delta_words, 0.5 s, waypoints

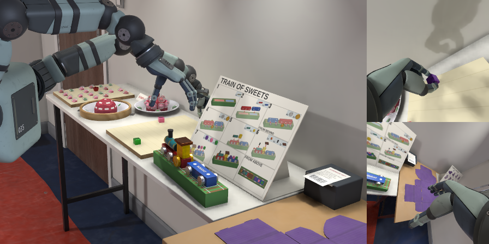R -24 356 1164, 0 100 0, 99 0 -13, 81, tips 13 -10 103, 18 89 104, 3 90 105, -11 90 102. L 81 610 1853, 0 100 0, -57 0 -82, 9, tips 13 -23 104, 13 -53 106, 5 -37 58, -8 -34 51. Base. Camera 685, 0 33 95, 100 -1 0

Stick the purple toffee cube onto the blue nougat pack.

R near 1 L left 44 up 51 near 88 cw 5 close 9t501489497i502513496m500500496r500500497 B500500500
